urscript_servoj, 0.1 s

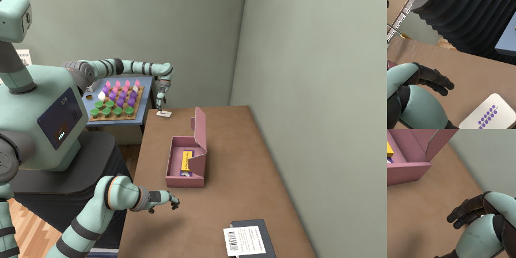R joints 31 58 -25 129 75 -94 66, 439 -214 137, 0 0 -100, 95 32 0, 54, tips 13 6 105, 17 72 106, 3 73 106. L joints 7 72 -5 93 146 -113 -62, 332 429 74, 0 -1 -100, 25 97 -1, 70, tips 13 2 105, 18 -80 105, 4 -80 105. Torso joints 273. Base. Camera 553 -474 725, -3 73 -68, 100 3 -1
servoj([0.5363, 1.0156, -0.4345, 2.2454, 1.3046, -1.6411, 1.1434]) # right
rq_move(84) # right
set_thumb([0.013, 0.006, 0.105]) # right
set_index([0.017, 0.072, 0.106]) # right
set_middle([0.003, 0.073, 0.106]) # right
servoj([0.1165, 1.2615, -0.0936, 1.6212, 2.5452, -1.9640, -1.0802]) # left
rq_move(35) # left
set_thumb([0.013, 0.002, 0.105]) # left
set_index([0.018, -0.080, 0.105]) # left
set_middle([0.004, -0.080, 0.105]) # left
set_torso([0.273])
set_base([0.000, 0.000, 0.0000])

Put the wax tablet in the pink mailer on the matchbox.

servoj([0.5161, 1.0377, -0.4119, 2.2333, 1.3163, -1.6065, 1.0905]) # right
set_thumb([0.013, 0.005, 0.105]) # right
servoj([0.1193, 1.2485, -0.1026, 1.6158, 2.5227, -1.9609, -1.0828]) # left
set_thumb([0.013, 0.003, 0.104]) # left
set_index([0.018, -0.081, 0.105]) # left
set_base([0.000, 0.000, 0.0002])
